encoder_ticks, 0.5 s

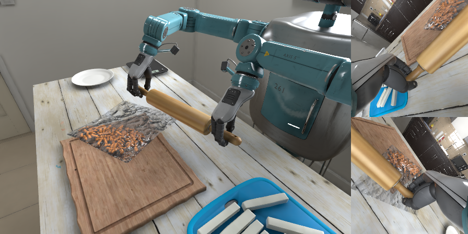R joints 113 60 -96 101 80 -66 27, 567 -299 90, -7 -7 -100, 96 27 -8, 13, tips 15 33 124, 21 60 125, 4 62 124. L joints 113 16 -93 108 74 -101 104, 473 42 90, -12 6 -99, -96 -27 10, 13, tips 16 -32 124, 21 -60 125, 4 -62 125. Torso joints 249. Camera 799 345 460, -40 -71 -58, -86 50 -1
3331,2731,955,3196,2962,1302,2358,13,15,33,124,21,60,125,4,62,124,3336,2228,995,3281,2886,904,3228,13,16,-32,124,21,-60,125,4,-62,125,249

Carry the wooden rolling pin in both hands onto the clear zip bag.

3246,2612,1009,2798,3121,1408,1948,0,16,43,121,21,54,123,4,59,124,3314,2025,960,2985,2826,907,3222,0,15,-42,122,20,-52,122,4,-59,123,250
